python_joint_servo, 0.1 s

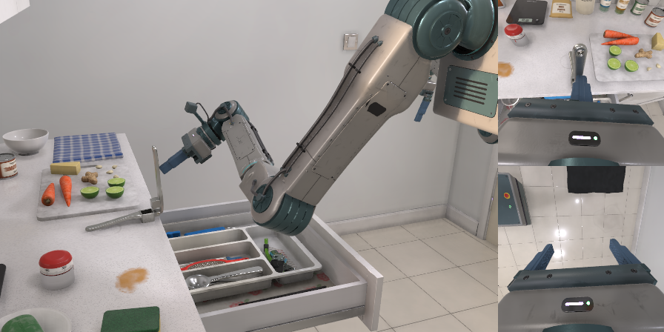R joints 42 5 77 17 -109 90, 720 -244 316, 17 20 -96, 98 5 18, 110. L joints 11 30 96 -24 -97 -106, 533 606 275, 9 81 -58, 99 -12 0, 0. Torso joints 920. Camera -626 795 702, 89 -31 -34, -33 -94 1
right.servo_j([0.729, 0.091, 1.351, 0.296, -1.900, 1.570])
right.gripper.move(0.110)
left.servo_j([0.199, 0.527, 1.681, -0.425, -1.691, -1.844])
left.gripper.move(0.000)
torso.move(0.920)

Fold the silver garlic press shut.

right.servo_j([0.730, 0.091, 1.349, 0.296, -1.899, 1.569])
left.servo_j([0.203, 0.621, 1.555, -0.291, -1.629, -1.764])
left.gripper.move(0.030)
